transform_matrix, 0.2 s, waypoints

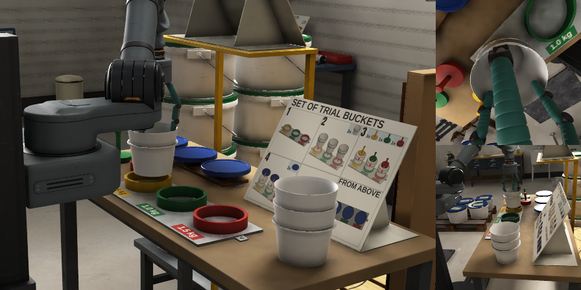R 463 367 160, 0 0 -100, 0 -100 0, 101. Base. Camera -448 -1280 606, 55 80 -25, 83 -56 2
matrix: 1.000 0.000 0.005 0.463 0.000 -1.000 0.003 0.367 0.005 -0.003 -1.000 0.160; gripper: 0.101
base: 0.000 0.000 0.000

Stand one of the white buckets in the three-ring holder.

matrix: 1.000 -0.001 0.006 0.461 -0.001 -1.000 0.002 0.386 0.006 -0.002 -1.000 0.145
